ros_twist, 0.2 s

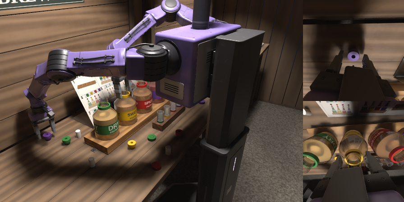R 370 124 198, -10 -2 -100, 27 -96 0, 74. L 570 455 39, 0 0 -100, -5 -100 0, 60. Base. Camera -410 757 671, 61 -64 -46, -73 -68 -1

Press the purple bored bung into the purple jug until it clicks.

right_twist: {linear: {x: -0.001, y: -0.004, z: 0.064}, angular: {x: 0.00, y: 0.00, z: 0.00}}
right_gripper: {position: 0.074}
left_twist: {linear: {x: -0.001, y: 0.003, z: -0.004}, angular: {x: -0.02, y: -0.03, z: 0.00}}
left_gripper: {position: 0.020}
cmd_vel: {linear: {x: 0.000, y: 0.000}, angular: {z: 0.00}}
